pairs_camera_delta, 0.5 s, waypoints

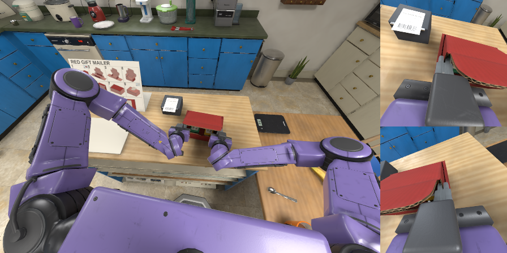R 154 28 656, 20 -45 87, 97 23 -10, 2. L -30 -8 684, 20 -44 87, 98 14 -16, 2. Base. Head 10 56. Camera 653, 0 -56 -83

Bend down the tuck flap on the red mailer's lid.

R: position x=+0 y=-6 z=-14 rotation rx=-7.6 ry=-1.4 rz=+1.3 grip=+18 | L: position x=-1 y=-6 z=-13 rotation rx=-7.1 ry=-1.8 rz=+1.3 grip=+18 | base forward=+0 left=+0 turn_left=+0.0
